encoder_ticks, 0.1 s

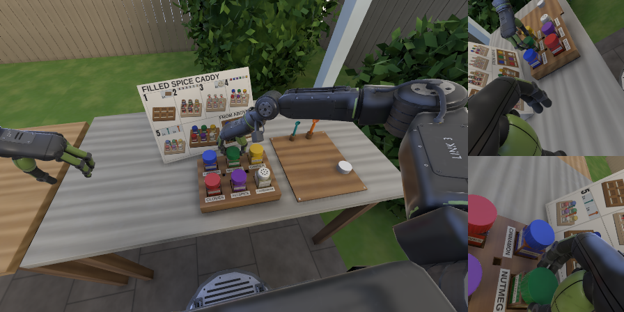R joints 94 38 -109 93 105 -39 -21, 511 -86 97, 0 -1 -100, 39 92 -1, 41, tips 14 15 124, 24 71 125, 6 71 125, -9 40 60, -21 40 55. L joints 74 76 -63 98 119 -82 -58, 412 333 212, -1 0 -100, -17 99 0, 61, tips 15 -9 125, 24 -85 126, 6 -85 125, -10 -40 66, -21 -39 60. Torso joints 457. Base. Head -11 50. Camera 99 -13 574, 63 -12 -77, -19 -98 0
3114,2485,810,3104,3243,1610,1806,41,14,15,124,24,71,125,6,71,125,-9,40,60,-21,40,55,2888,2913,1330,3167,3405,1115,1389,61,15,-9,125,24,-85,126,6,-85,125,-10,-40,66,-21,-39,60,457,0,0,2048,1924,2617

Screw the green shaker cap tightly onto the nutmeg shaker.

3187,2477,708,3172,3066,1689,2146,27,16,30,122,23,63,123,6,64,122,-10,40,58,-21,40,53,2889,2913,1330,3167,3404,1114,1390,61,15,-8,125,24,-85,126,6,-86,125,-10,-41,65,-21,-39,60,457,0,0,2048,1926,2617
